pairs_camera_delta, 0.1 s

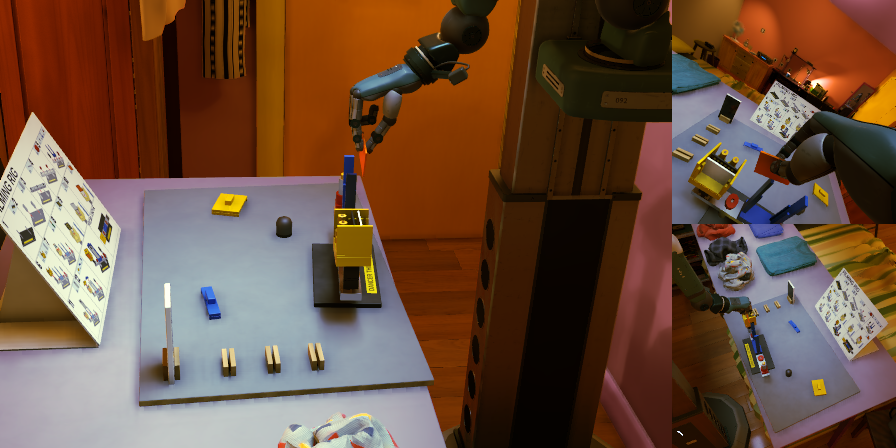R 46 -128 1543, -22 93 28, -97 -19 -11, 0, tips 16 40 124, 17 53 125, 6 45 62. Base. Camera 885, 4 -89 -46

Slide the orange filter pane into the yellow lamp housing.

position x=+1 y=+10 z=-8 rotation rx=-2.2 ry=+0.6 rz=-0.2 thumb thumb_x=+2 thumb_y=+12 thumb_z=-4 index index_x=+1 index_y=-9 index_z=-3 middle middle_x=+0 middle_y=+0 middle_z=+0 | base forward=+0 left=+0 turn_left=+0.0
